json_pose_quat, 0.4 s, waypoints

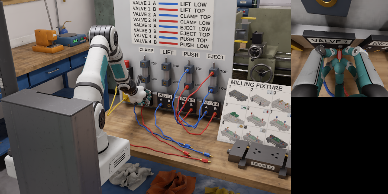R 789 174 67, 71 -8 -70, -56 -65 -51, 23, tips 0 -25 147, 23 -8 147, 3 12 146, 12 -17 93, -13 1 145. Base. Camera -719 -663 799, 81 45 -38, 47 -88 -3
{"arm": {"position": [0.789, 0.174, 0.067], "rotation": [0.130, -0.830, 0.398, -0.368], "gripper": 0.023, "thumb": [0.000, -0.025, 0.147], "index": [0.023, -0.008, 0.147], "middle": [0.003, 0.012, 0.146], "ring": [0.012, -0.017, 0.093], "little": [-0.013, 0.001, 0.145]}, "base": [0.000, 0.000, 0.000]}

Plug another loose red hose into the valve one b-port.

{"arm": {"position": [0.798, 0.175, 0.070], "rotation": [0.132, -0.829, 0.397, -0.371], "gripper": 0.008, "thumb": [0.000, -0.024, 0.147], "index": [0.023, -0.007, 0.147], "middle": [-0.003, 0.000, 0.139], "ring": [0.012, -0.017, 0.094], "little": [0.000, 0.003, 0.139]}}
